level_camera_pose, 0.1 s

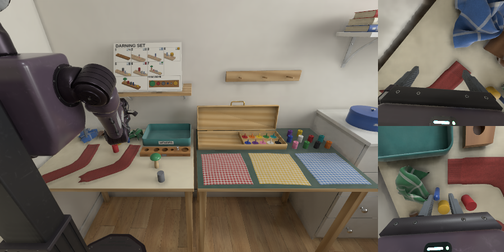R -434 594 1009, 0 100 0, -3 0 -100, 37. L -747 599 948, 0 100 0, 76 0 66, 110. Base. Camera 1482, -1 48 88, 100 2 0
R391649502500600500497500400037 L313650487500600500576500566110 B500500500

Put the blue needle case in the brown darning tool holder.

R390650505499600500498500400039
